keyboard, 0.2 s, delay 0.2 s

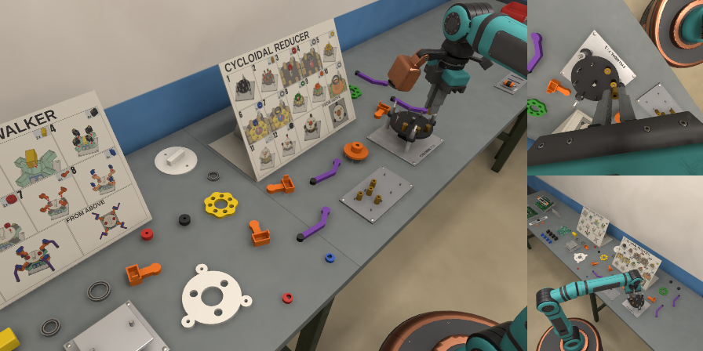R 482 590 910, -1 100 -1, 24 -1 -97, 13. Base. Camera 741, 5 69 72, 100 -7 0

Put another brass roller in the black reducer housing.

> d4 f20 w5 x13
